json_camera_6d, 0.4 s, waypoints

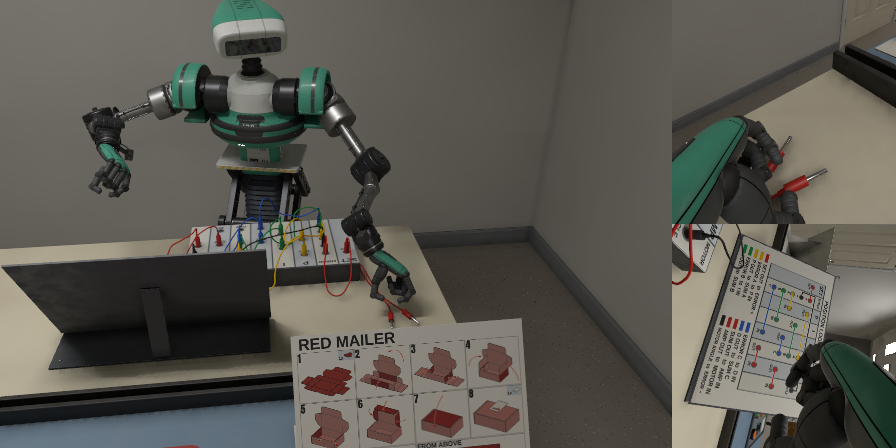R -597 -71 1493, -36 87 -34, 89 21 -41, 18, tips 17 24 106, 17 70 108, 6 43 74, -10 40 66, -22 39 60. L 138 201 1472, -9 99 7, -99 -9 5, 18, tips 17 -23 107, 17 -68 108, 6 -43 74, -10 -41 66, -21 -39 60. Base. Camera 924, 0 -88 -48
{"right": {"position": [-0.597, -0.071, 1.493], "rotation": [0.286, 0.454, 0.844, 0.887, 0.208, -0.413], "gripper": 0.018, "thumb": [0.017, 0.024, 0.106], "index": [0.017, 0.070, 0.108], "middle": [0.006, 0.043, 0.074], "ring": [-0.010, 0.040, 0.066], "little": [-0.022, 0.039, 0.060]}, "left": {"position": [0.138, 0.201, 1.472], "rotation": [-0.059, 0.064, -0.996, -0.994, -0.095, 0.053], "gripper": 0.018, "thumb": [0.017, -0.023, 0.107], "index": [0.017, -0.068, 0.108], "middle": [0.006, -0.043, 0.074], "ring": [-0.010, -0.041, 0.066], "little": [-0.021, -0.039, 0.060]}, "base": [0.000, 0.000, 0.000]}

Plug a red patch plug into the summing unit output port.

{"right": {"position": [-0.597, -0.071, 1.494], "rotation": [0.286, 0.454, 0.844, 0.887, 0.208, -0.413], "gripper": 0.018, "thumb": [0.017, 0.024, 0.106], "index": [0.017, 0.070, 0.108], "middle": [0.006, 0.043, 0.074], "ring": [-0.010, 0.040, 0.066], "little": [-0.021, 0.039, 0.059]}, "left": {"position": [0.133, 0.200, 1.476], "rotation": [-0.078, 0.042, -0.996, -0.996, -0.055, 0.076], "gripper": 0.013, "thumb": [0.017, -0.027, 0.105], "index": [0.018, -0.063, 0.106], "middle": [0.007, -0.043, 0.072], "ring": [-0.010, -0.041, 0.065], "little": [-0.021, -0.039, 0.058]}, "base": [0.000, 0.000, 0.000]}
